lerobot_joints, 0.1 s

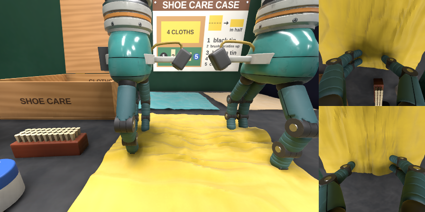R joints 129 73 -98 139 92 -71 93, 364 -151 17, 1 0 -100, 100 -3 1, 79, tips 0 -49 146, 12 48 147, -12 48 147. L joints 116 49 -77 126 -91 86 -79, 376 39 17, 2 0 -100, -100 2 -2, 44, tips 0 31 145, 12 -30 147, -12 -30 147. Torso joints 329. Base. Head 0 17. Camera 182 0 125, 96 0 -29, 0 -100 0
{"right_j1.pos": 129.1, "right_j2.pos": 72.9, "right_j3.pos": -97.9, "right_j4.pos": 138.7, "right_j5.pos": 92.0, "right_j6.pos": -71.0, "right_j7.pos": 93.4, "right_grip.pos": 63, "right_thumb_x.pos": 0.0, "right_thumb_y.pos": -48.6, "right_thumb_z.pos": 145.6, "right_index_x.pos": 11.5, "right_index_y.pos": 47.7, "right_index_z.pos": 147.1, "right_middle_x.pos": -11.5, "right_middle_y.pos": 47.9, "right_middle_z.pos": 146.5, "left_j1.pos": 116.0, "left_j2.pos": 49.5, "left_j3.pos": -77.3, "left_j4.pos": 125.9, "left_j5.pos": -90.5, "left_j6.pos": 85.9, "left_j7.pos": -78.7, "left_grip.pos": 35, "left_thumb_x.pos": 0.0, "left_thumb_y.pos": 31.0, "left_thumb_z.pos": 145.4, "left_index_x.pos": 11.5, "left_index_y.pos": -29.8, "left_index_z.pos": 146.7, "left_middle_x.pos": -11.5, "left_middle_y.pos": -30.2, "left_middle_z.pos": 146.6, "t1.pos": 329.0, "forward.pos": 0.0, "left.pos": 0.0, "turn_left.pos": 0.0, "pan.pos": 0.0, "tilt.pos": 17.1}

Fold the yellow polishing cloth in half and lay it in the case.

{"right_j1.pos": 128.4, "right_j2.pos": 72.8, "right_j3.pos": -98.1, "right_j4.pos": 138.7, "right_j5.pos": 91.1, "right_j6.pos": -70.6, "right_j7.pos": 93.4, "right_grip.pos": 64, "right_thumb_x.pos": 0.0, "right_thumb_y.pos": -49.7, "right_thumb_z.pos": 145.3, "right_index_x.pos": 11.5, "right_index_y.pos": 48.1, "right_index_z.pos": 147.0, "right_middle_x.pos": -11.5, "right_middle_y.pos": 48.3, "right_middle_z.pos": 146.5, "left_j1.pos": 116.0, "left_j2.pos": 49.4, "left_j3.pos": -77.3, "left_j4.pos": 125.9, "left_j5.pos": -90.6, "left_j6.pos": 85.9, "left_j7.pos": -78.7, "left_grip.pos": 36, "left_thumb_x.pos": 0.0, "left_thumb_y.pos": 32.7, "left_thumb_z.pos": 145.7, "left_index_x.pos": 11.5, "left_index_y.pos": -29.7, "left_index_z.pos": 146.7, "left_middle_x.pos": -11.5, "left_middle_y.pos": -29.7, "left_middle_z.pos": 146.9, "t1.pos": 328.8, "forward.pos": 0.0, "left.pos": 0.2, "turn_left.pos": 0.0, "pan.pos": 0.1, "tilt.pos": 17.0}
